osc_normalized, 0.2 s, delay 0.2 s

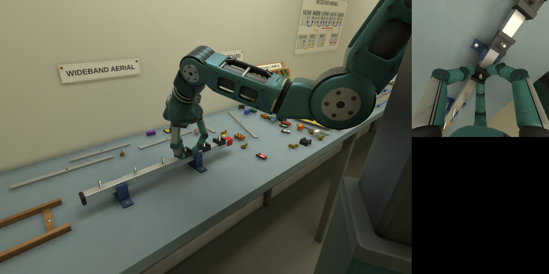R 141 441 64, 2 0 -100, -48 -88 -1, 27, tips 0 -20 151, 19 11 152, -20 11 151. Base. Camera -344 186 368, 84 34 -44, 37 -93 0

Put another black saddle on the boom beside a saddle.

[0.000, 0.000, 0.000, 0.000, 0.000, 0.000, 0.60, 0.000, -0.013, 0.006, 0.032, 0.006, 0.006, -0.033, 0.013, 0.007, 0.000, 0.000, 0.000]
